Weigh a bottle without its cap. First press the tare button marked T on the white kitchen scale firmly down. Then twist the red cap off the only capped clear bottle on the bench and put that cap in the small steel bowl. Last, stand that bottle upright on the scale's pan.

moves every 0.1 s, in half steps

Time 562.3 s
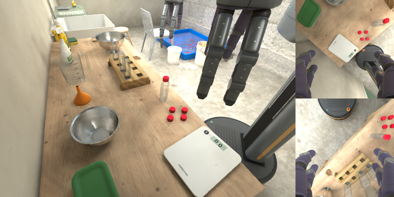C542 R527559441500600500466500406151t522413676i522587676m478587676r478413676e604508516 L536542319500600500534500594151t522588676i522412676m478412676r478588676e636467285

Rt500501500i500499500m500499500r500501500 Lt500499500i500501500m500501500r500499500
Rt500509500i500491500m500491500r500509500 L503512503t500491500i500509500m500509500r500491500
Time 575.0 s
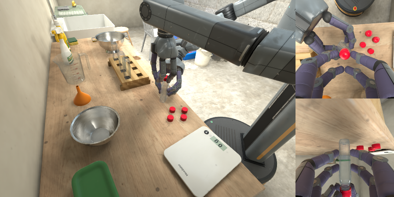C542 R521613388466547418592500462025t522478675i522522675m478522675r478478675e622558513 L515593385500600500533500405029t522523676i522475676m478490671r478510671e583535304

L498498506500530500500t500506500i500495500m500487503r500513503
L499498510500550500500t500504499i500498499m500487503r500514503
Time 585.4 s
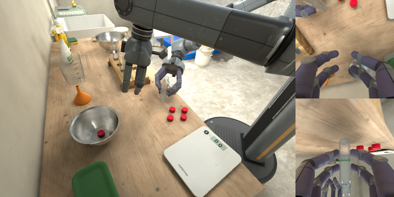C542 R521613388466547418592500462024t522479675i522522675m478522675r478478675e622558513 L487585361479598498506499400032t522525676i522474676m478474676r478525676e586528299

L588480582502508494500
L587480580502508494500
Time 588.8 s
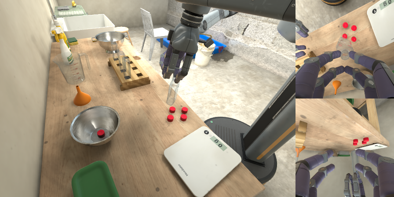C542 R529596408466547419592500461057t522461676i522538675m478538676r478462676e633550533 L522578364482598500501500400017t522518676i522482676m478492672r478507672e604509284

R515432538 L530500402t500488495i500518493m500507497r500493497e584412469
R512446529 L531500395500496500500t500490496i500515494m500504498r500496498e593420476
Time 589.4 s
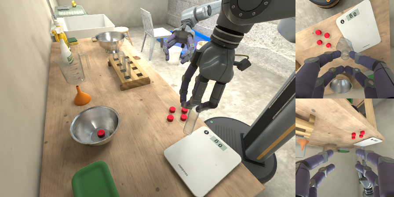C542 R532583415466547419592500461057t522461676i522538675m478538676r478462676e637544540 L533578327483598500505501400018t522519676i522482676m478491673r478508673e634481280

L532514394e562470507
R500500500 L523522426e537490502
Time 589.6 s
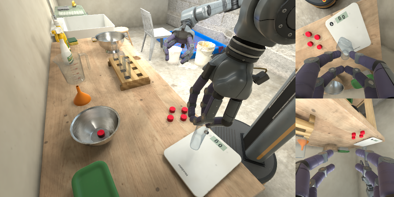C542 R532583416466547418592500462057t522461676i522538675m478538676r478462676e637544540 L537580315482598499506500400018t522519676i522482676m478491673r478508673e642478281

L513528459
L503520484
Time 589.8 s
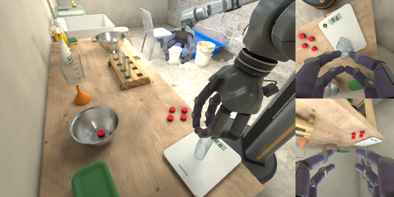C542 R532583415466547418592500462057t522461676i522538675m478538676r478462676e637544540 L539583309482598499506501400018t522519676i522482676m478491673r478508673e644477281

L500506497498498499500
hold
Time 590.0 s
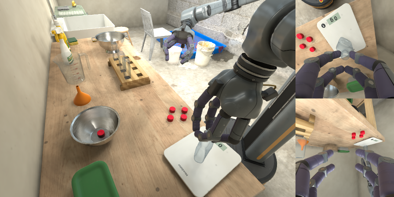C542 R532583415466547418592500462057t522461676i522538675m478538676r478462676e637544540 L539584309483598499507500400018t522519676i522482676m478491673r478508673e643477281

hold
hold
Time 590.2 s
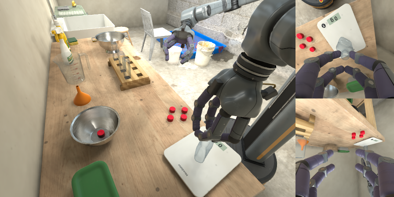C542 R532583415466547418592500462057t522461676i522538675m478538676r478462676e637544540 L539584309483598499507500400018t522519676i522482676m478491673r478508673e643477281

hold
L500516500
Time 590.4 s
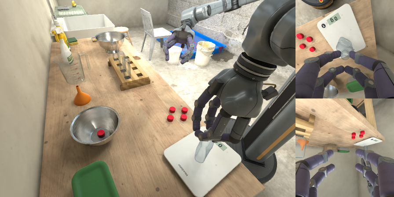C542 R532583415466547418592500462057t522461676i522538675m478538676r478462676e637544540 L539584309483598499507500400018t522519676i522482676m478491673r478508673e643477281

L500530500
R500500500 L500528500
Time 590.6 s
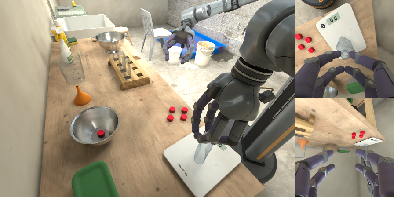C542 R532583415466547418592500462057t522461676i522538675m478538676r478462676e637544540 L539587309483599499507500400018t522519676i522482676m478491673r478508673e642478280

L502520501
L502510501
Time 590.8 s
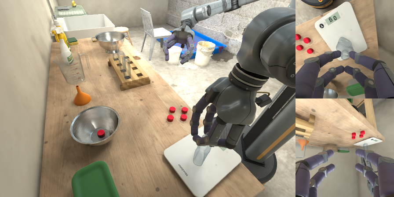C542 R532583415466547418592500462057t522461676i522538675m478538676r478462676e637544540 L539589309483599499507500400018t522519676i522482676m478491673r478508673e641478280

hold
Lt501490496i500513495m500504498r500496498
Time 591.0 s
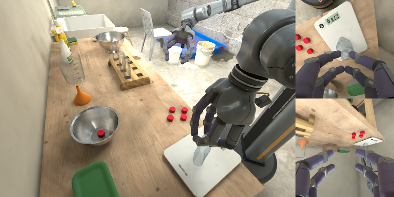C542 R532583415466547418592500462057t522461676i522538675m478538676r478462676e637544540 L539590309483598499507500400018t522519675i522482675m478491673r478508673e641478280

Lt501488496i500516494m500506497r500494497
Lt500490496i500513495
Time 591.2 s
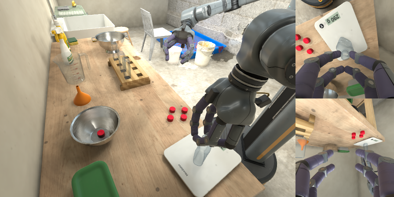C542 R532583415466547418592500462057t522461676i522538675m478538676r478462676e637544540 L539590309483599499507500400017t522519675i522482675m478492672r478508672e641478280

Lt500497499i500504499m500501500r500499500
Lt499501500i500499500m500498501r500502501
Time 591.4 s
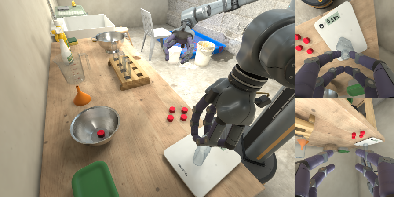C542 R532583415466547418592500462057t522461676i522538675m478538676r478462676e637544540 L539590309483599499507500400018t522519675i522482675m478492672r478508672e641478280

Lt500502500i500498500m500497501r500503501
Lt500503500i500497500m500496500r500504500
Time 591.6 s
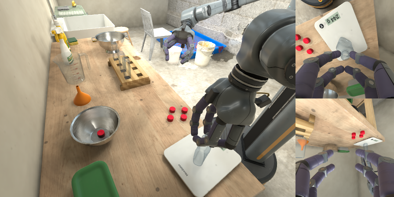C542 R532583415466547418592500462057t522461676i522538675m478538676r478462676e637544540 L539590309483599499507500400020t522520676i522481676m478491673r478509673e641478280

Lt500504500i500496500m500495500r500505500
Lt500510500i500490500m500484502r500517502
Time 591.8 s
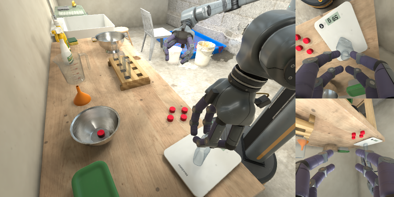C542 R532583415466547418592500462057t522461676i522538675m478538676r478462676e637544540 L539590309483599499507500400025t522523676i522479676m478488673r478512673e641478280

Lt500507500m500484502r500517502
Lt500505500m500487502r500513502
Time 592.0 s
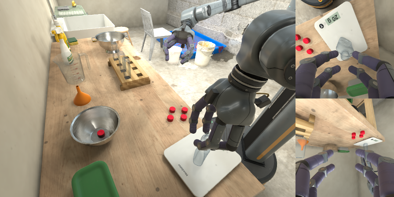C542 R532583415466547418592500462057t522461676i522538675m478538676r478462676e637544540 L539590309483599499507500400038t522529676i522472676m478477674r478523675e641478280

Lm500493501r500507501
L500496500
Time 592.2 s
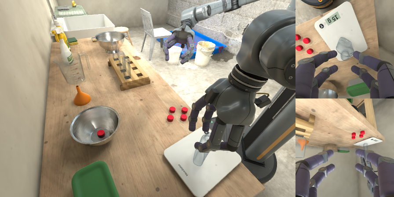C542 R532583415466547418592500462057t522461676i522538675m478538676r478462676e637544540 L539590309483599499507500400041t522531676i522470676m478471675r478528675e641478280

L500482500
L500464500
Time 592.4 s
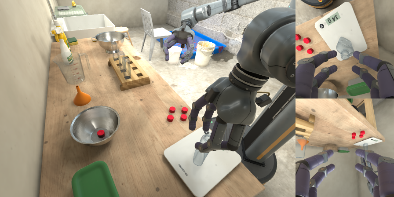C542 R532583415466547418592500462057t522461676i522538675m478538676r478462676e637544540 L539588309483599499507500400041t522531676i522470676m478470675r478530676e641478280

L500436500
L500414500e533490504
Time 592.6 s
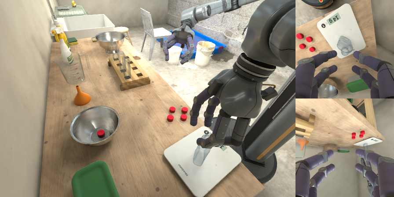C542 R532583415466547418592500462057t522461676i522538675m478538676r478462676e637544540 L539582309483598499507500400041t522531676i522470676m478470675r478530676e644476281

L500398500
L500398500
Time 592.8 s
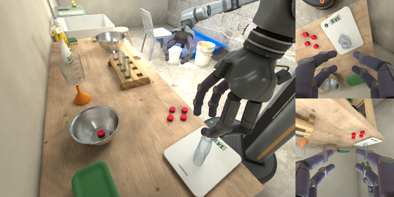C542 R532583415466547418592500462057t522461676i522538675m478538676r478462676e637545540 L539574309482598499507500400041t522531676i522470676m478470675r478530676e648475282

L500418500
L500446500
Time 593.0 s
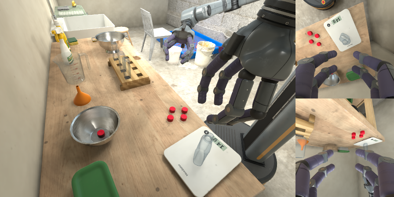C542 R532583415466547418592500462057t522461676i522538675m478538676r478462676e637545540 L539561309482598498507500400041t522531676i522470676m478470675r478530676e650474283

L500474500
hold
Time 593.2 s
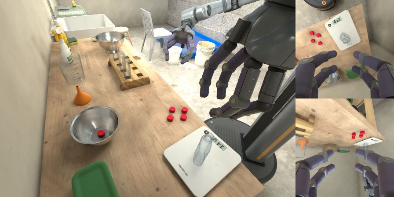C542 R532583415466547418592500462057t522461676i522538675m478538676r478462676e637545540 L539557309483598499507500400041t522531676i522470676m478470675r478530676e651473283

hold
hold
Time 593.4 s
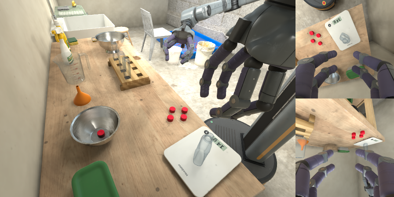C542 R532583415466547418592500462057t522461676i522538675m478538676r478462676e637545540 L539557309483599499507500400041t522531676i522470676m478470675r478530676e651473283

hold
hold
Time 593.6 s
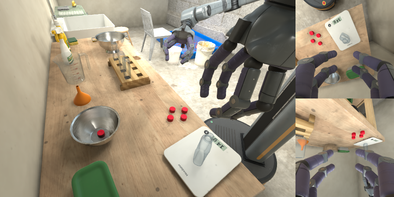C542 R532583415466547418592500462057t522461676i522538675m478538676r478462676e637544540 L539557309483599499507500400041t522531676i522470676m478470675r478530676e651473283

hold
hold
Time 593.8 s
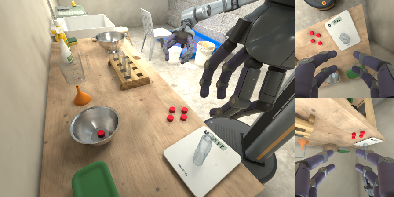C542 R532583415466547418592500462057t522461676i522538675m478538676r478462676e637544540 L539557309483599499507500400041t522531676i522470676m478470675r478530676e651473283

hold
hold
